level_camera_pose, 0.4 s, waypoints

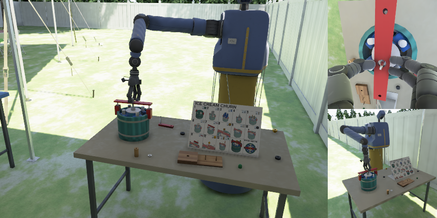R -191 585 1698, -5 99 -16, 27 17 95, 32, tips 0 -28 159, 15 26 160, -15 26 160. Base. Camera 822, 0 35 94, 100 -1 0
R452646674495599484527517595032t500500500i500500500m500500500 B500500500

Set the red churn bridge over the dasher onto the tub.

R452649674495599484528517595018t500516490i500488495m500489496
